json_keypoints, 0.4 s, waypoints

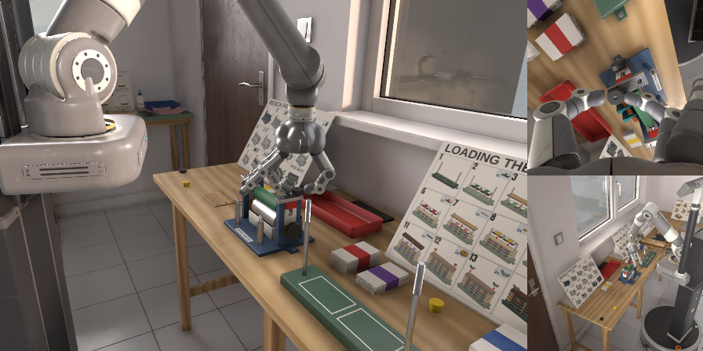R 500 69 139, 0 0 -100, -96 27 0, 27, tips 0 -27 158, 30 124 157, 0 24 160, -30 124 157. Base. Camera 236 -723 463, 21 92 -32, 98 -22 2
{"arm": {"points": [500.4, 69.0, 259.0, 523.2, 63.1, 139.0, 477.6, 75.8, 139.0], "thumb": [0.0, -27.0, 157.7], "index": [30.3, 124.4, 157.1], "middle": [0.0, 23.7, 160.3], "ring": [-30.3, 124.5, 157.3]}, "base": [0.0, 0.0, 0.000]}

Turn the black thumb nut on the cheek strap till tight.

{"arm": {"points": [500.2, 69.4, 258.4, 519.8, 63.7, 138.4, 480.6, 75.7, 138.4], "thumb": [0.0, -21.3, 157.8], "index": [30.3, 125.1, 157.2], "middle": [0.0, 22.2, 160.0], "ring": [-30.3, 124.8, 157.2]}, "base": [0.0, 0.1, 0.000]}
